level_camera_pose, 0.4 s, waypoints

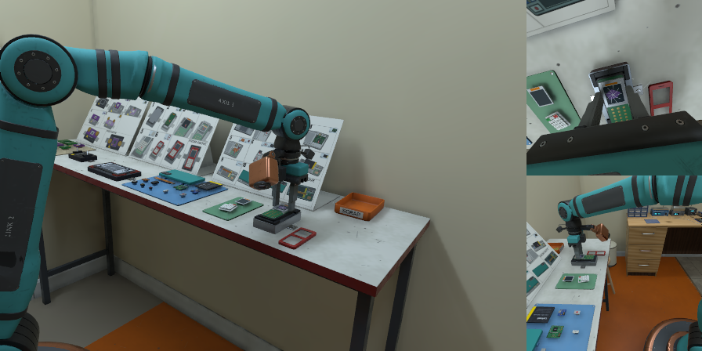R 76 343 933, 0 100 0, 80 0 -60, 40. Base. Camera 392, 2 27 96, 100 -6 0
R519586483500600500580500440040 B500500500

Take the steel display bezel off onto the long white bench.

R521582482500600500580500440030
